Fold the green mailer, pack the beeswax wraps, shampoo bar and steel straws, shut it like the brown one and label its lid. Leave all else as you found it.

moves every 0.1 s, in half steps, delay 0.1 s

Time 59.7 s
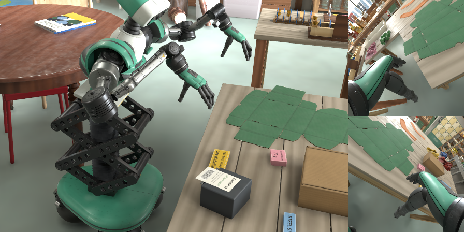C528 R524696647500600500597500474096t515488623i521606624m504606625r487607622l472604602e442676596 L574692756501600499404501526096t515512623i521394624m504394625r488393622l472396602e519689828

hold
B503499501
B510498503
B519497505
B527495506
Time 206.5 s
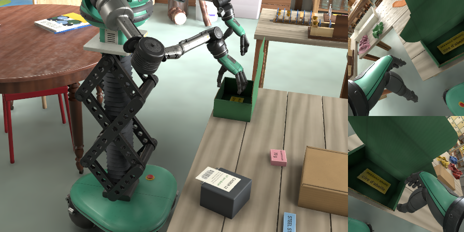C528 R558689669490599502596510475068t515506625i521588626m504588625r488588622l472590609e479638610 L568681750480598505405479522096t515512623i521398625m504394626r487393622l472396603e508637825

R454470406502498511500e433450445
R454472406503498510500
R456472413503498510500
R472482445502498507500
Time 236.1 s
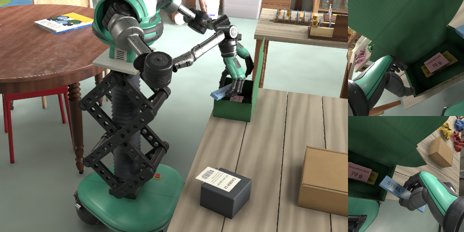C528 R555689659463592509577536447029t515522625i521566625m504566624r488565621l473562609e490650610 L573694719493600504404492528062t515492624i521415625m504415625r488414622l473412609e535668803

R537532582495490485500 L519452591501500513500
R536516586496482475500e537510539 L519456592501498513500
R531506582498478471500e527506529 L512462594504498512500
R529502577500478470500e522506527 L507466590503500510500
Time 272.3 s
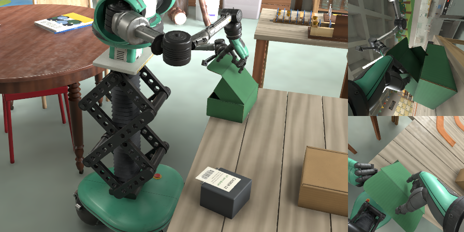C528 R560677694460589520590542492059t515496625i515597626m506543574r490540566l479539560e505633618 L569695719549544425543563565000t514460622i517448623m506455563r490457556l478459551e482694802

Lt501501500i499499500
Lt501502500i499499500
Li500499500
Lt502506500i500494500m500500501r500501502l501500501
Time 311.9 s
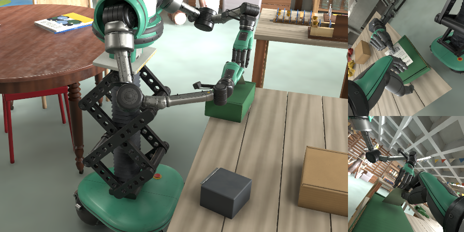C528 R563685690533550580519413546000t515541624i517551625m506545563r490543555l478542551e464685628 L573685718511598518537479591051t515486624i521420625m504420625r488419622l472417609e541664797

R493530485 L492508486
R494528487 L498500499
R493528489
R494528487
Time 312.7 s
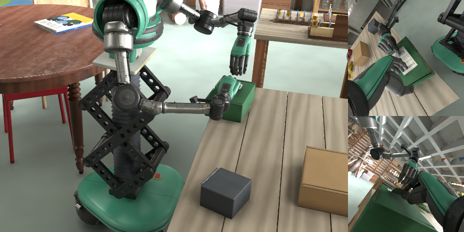C528 R561697684533550580519413546000t515541624i517551625m506545563r490543555l478542551e461687629 L571689712511598518537479591051t515486624i521420625m504420625r488419622l472417609e541666793

L492540482
L494536487
L498530495
L500518500
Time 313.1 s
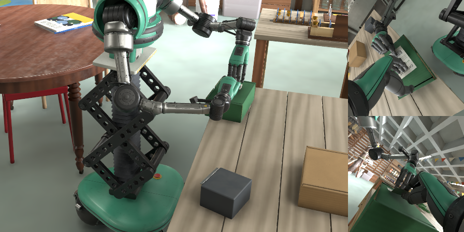C528 R561697684533550580519413546000t515541624i517551625m506545563r490543555l478542551e462687629 L569697709511598518537479591051t515486624i521420625m504420625r488419622l472417609e539669792

hold
hold
Rt507516493i503482492r500500501
Rt508529485i507469483m500500501r500499502l501499501 L501504503
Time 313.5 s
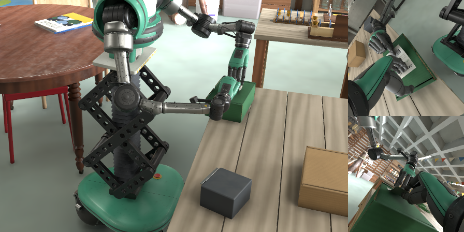C528 R561697684533550580519413546000t516541624i517551625m506545563r490543555l478542551e462686629 L569699709511598518537480591051t515486624i521420625m504420625r488419622l472417609e539669792

Rt509539475i509459471r500499501 L501506503i500499500
R498500499t507531483i506467480
Rt503511496i502488495m500500499r500501499l500501499 Lm500499501
Rt501499500i501501500m500500499 Li500499501
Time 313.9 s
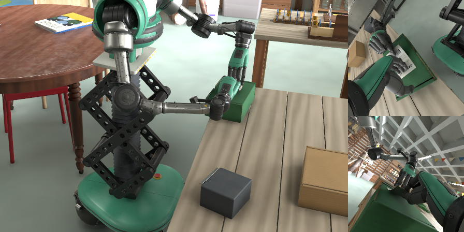C528 R561697684533550580519413546000t515542624i517551625m506545564r490542557l479541552e462687629 L569699709511598517537480591051t515486624i521420625m504420625r488419622l472417609e539669792

Rt501498500i501502500
Rt500497500i500502500
Rt501497500i500502500 Li500498500m500499500
Rt500494500i499507500m500500502r500499501l500499501
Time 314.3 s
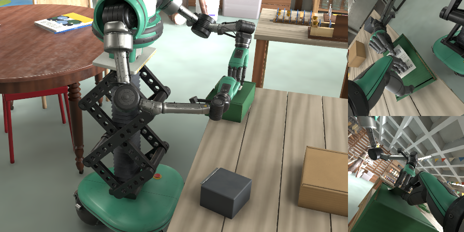C528 R561697684533550580519413546000t516539624i518553626m506545563r490543556l478542551e461686629 L569699709510598517537480591051t515486624i521420626m504420626r488419622l472417609e539669792

Rt500487501i498512500r500500503l500498503 Li499498500
Rt499485500m500499507r500499505l501498506 Lm500499500
Rt499487500m500499504r500499503l500499504
Ri499502500m500497505r500497504l500500502
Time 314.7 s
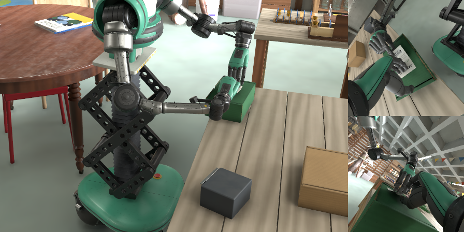C528 R561697685533550580519413546012t515528624i516564626m506544568r490542560l478540555e461687629 L569699709510598517537480591052t515486624i521420625m504419625r488419622l472417609e539669792

Rt500492500m500499504r500499504l500500502
Rr500499505
R500500496t500493501r500500502
R500498494m500501502r500500502l501500501
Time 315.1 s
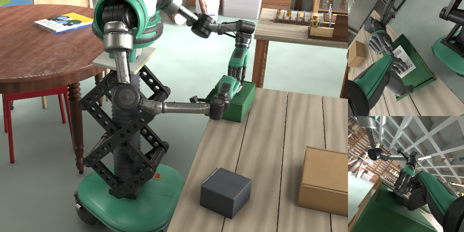C528 R561697685533550580519413546013t515526623i515566626m506542572r490540565l478540558e462687629 L569699709510598517537480591052t515486624i521420625m504419625r488419622l472417609e539669792

R497498486r500500501
R494500476l500500501 Li500498500
R490500471t499496501l500499501
R487498465e486498491 Li501502500m500501500
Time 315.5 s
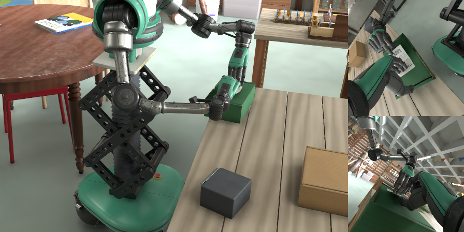C528 R560696682533550580519413546016t516524624i515566626m506543574r490540566l478540559e461686628 L569699709510598517537481591054t515486624i520416625m504419625r488419622l472417609e539669792

R479488447t499497501e479492482 Li501504501
R473478430497500501500t500501501i500499500e471480470 Li501505501
R473482434489504507500t500505499i500497499
R478496449481508512500t501512497i501491497m500500498r500500498l500500498 Li500505500
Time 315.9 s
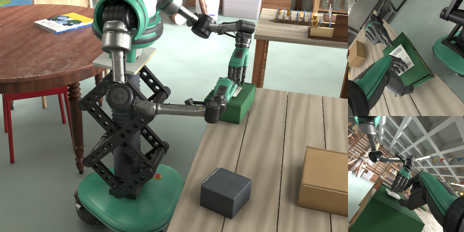C528 R556693670533551579520414547017t515523625i515565626m506543574r490540566l479539559e456684624 L569699708510598517537481591053t515486624i521417626m504420625r488419622l472417609e539670792

R481504459475510514500t500504499i500499500m500500501r500500499l501500500 Li500505500
R483506460474512514500t500505500i500497500m500501500 Li500506500
R482506457472512513500t499498501i499504501m500500501r500500501l500500501 L500508504
R482506457472510513500t500501500i500499500
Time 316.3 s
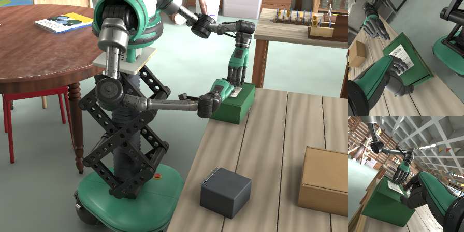C528 R551695661533568566532426560007t515530624i516561625m506544574r490540565l479539559e449676615 L569699708510598517537481591051t515486624i521420626m504420625r488419622l472417609e539669792

R481506459474510514500t500499501i500504501 Li500504499
R484506462476510512500 Li500503499
R491506478485508507500t500499500
Li500499500
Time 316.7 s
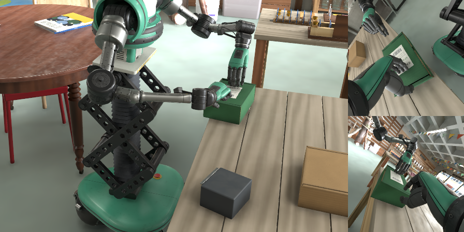C528 R548697652531581550543442569010t515529625i516564626m506543574r490540566l478539559e443665608 L569700708510598517537480591050t515486624i521423625m504420625r488419622l472417609e539669792

R500500500 Li500497500
hold
R499506502 Li500496501
R501542509499502502500
R504572518499504502500e504538525 L501504503i500496501m500500501
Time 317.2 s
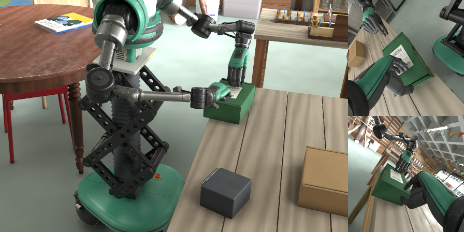C528 R547697652531582549544442569010t515529624i516565626m506543574r490540566l478539559e442664607 L569700709511598517537480591050t515486624i521422625m504420625r488419622l472417609e539669792

R507556526
R509522527 Li500495500
R508502518
L499504502
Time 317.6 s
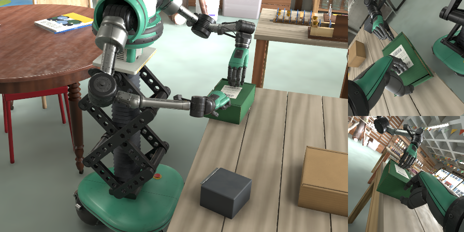C528 R549708656531582548545443568010t515529624i516565626m506543574r490540566l478539559e443670611 L569699709511598517537480591051t515486624i521422625m504420625r488419622l472417609e539669792

Li500495500
Ri499501500 Lm500499500
L500504500
L495504485
L488504470
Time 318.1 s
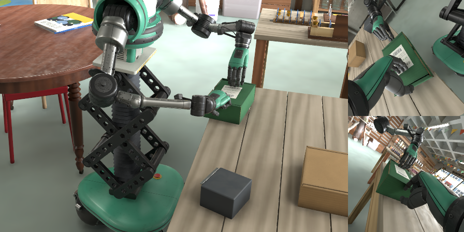C528 R549708657531582548545443568010t515529624i515564625m506543574r490540566l478539559e444670611 L569699709511598517537480591051t515486624i521420625m504420625r488419622l472417609e539669792

Ri499502500 L482506461
L483508460
Ri499503500 L482510461i500494501
L484510462m500498501
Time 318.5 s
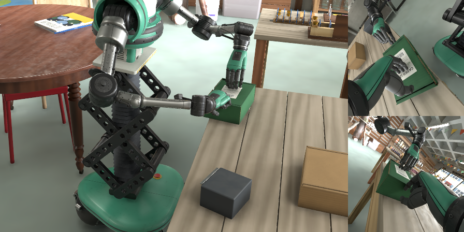C528 R549708657531582548545443568010t515529624i515564625m506543574r490540566l478539559e444670611 L566700702511598518537480591050t515486624i521422625m504421625r488419622l472417609e540670787

L483510460i500491501m500497501
Ri499503501 L483510460i500489501
L483510460i500488501m500496501
L482510461i501487500m500495501
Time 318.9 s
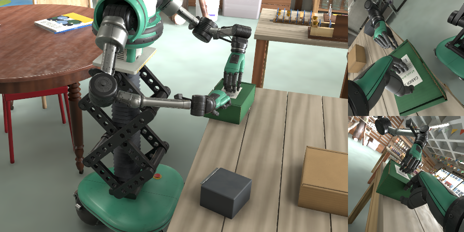C528 R549708657531582548545443568010t515529624i515564625m506543574r490540566l478539559e444670611 L563700694510598517537480591048t515486624i521425625m504422625r488419622l472417609e540671780

L482512461i501486500
L484512462i501485500
L488512474m500495501
Li500485500
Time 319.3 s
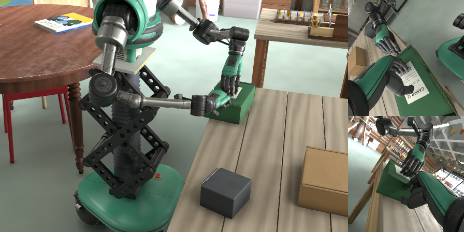C528 R549708657531582548545443568010t515529624i515564625m506543574r490540566l478539559e444670611 L560700686510598517537480591049t515486624i521423625m504421625r488419622l472417609e540671774

L498512499503500499500m500495501
Li500485501m499495502
R500498496 L498508499
R494486483i499503500 L498494499
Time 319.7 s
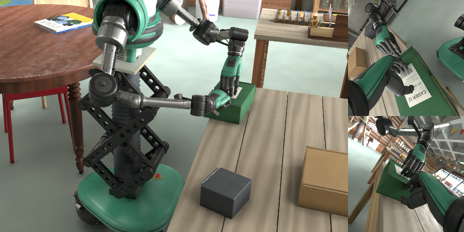C528 R549708657531582548545443568010t515529624i515564625m506543574r490540566l478539559e444670611 L559700685511598517537480591051t515486624i521421625m504420625r488419622l472417609e540671773

R488472470 L499478502503496499500i500487500m500496501
R485468471i500499500 L507472522503484499500i500495499m500500499
R484470479t500496500i500502500 L513474545500470500500i500509500m501503499
R484470485t500495500i500504500 L516482559500464500500i500511500
